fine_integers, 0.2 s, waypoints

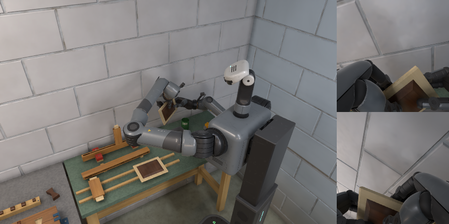R 543 -81 296, 1 100 10, 100 -1 -1, 10, tips 17 33 124, 25 59 126, 6 59 125, -14 58 120. L 538 -27 319, 0 -33 -94, -99 -10 3, 6, tips 16 -34 124, 24 -56 125, 6 -57 124, -13 -56 122. Base. Camera -375 874 1180, 58 -58 -58, -71 -71 0
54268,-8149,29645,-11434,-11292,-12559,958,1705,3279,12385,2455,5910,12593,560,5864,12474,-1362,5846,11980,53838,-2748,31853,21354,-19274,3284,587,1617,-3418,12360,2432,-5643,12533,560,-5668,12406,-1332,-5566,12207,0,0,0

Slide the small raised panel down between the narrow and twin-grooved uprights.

54288,-8621,29521,-11432,-11291,-12575,1127,1705,3187,12284,2454,5993,12491,560,6054,12373,-1362,6097,11979,53849,-2731,31867,21377,-19260,3270,0,2315,-7608,10079,2229,-3062,11258,560,-4693,11930,-1231,-4664,11827,-1,0,-2
